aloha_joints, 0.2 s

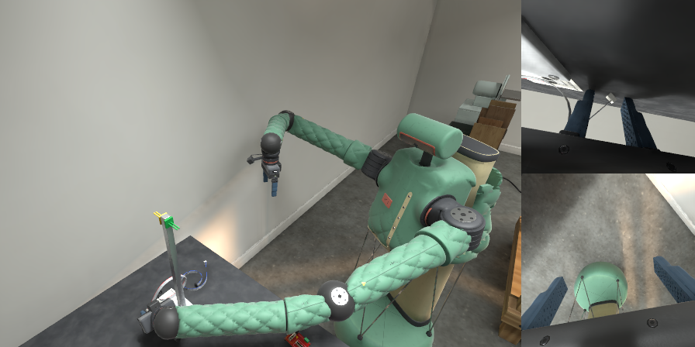R joints 109 54 -90 118 -73 98 -114, 646 -225 1021, 0 0 -100, 0 -100 0, 110. L joints 78 12 -65 28 113 -57 116, 1180 91 796, 38 -73 -58, 89 46 0, 35. Torso joints 487. Camera 1009 829 1737, -25 -83 -50, -96 28 1
[1.366, 0.215, -1.138, 0.490, 1.964, -1.003, 2.019, 0.32, 1.909, 0.940, -1.567, 2.066, -1.270, 1.714, -1.991, 1.00, 0.487]

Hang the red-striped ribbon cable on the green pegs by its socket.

[1.367, 0.213, -1.137, 0.485, 1.964, -1.002, 2.016, 0.32, 1.909, 0.940, -1.567, 2.066, -1.270, 1.714, -1.991, 1.00, 0.487]
